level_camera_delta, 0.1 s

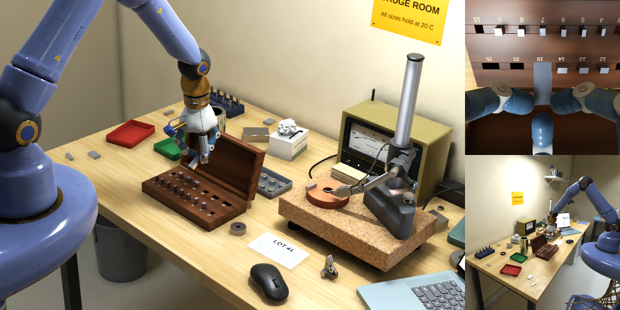R -52 809 1447, 6 100 7, -28 -5 96, 12, tips 0 -16 132, 14 8 133, -9 5 130. Base. Camera 942, 2 48 87, 100 -3 0

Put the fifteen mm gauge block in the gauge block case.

R510511501518500480488t500504498i496494497m500500500 B500500500
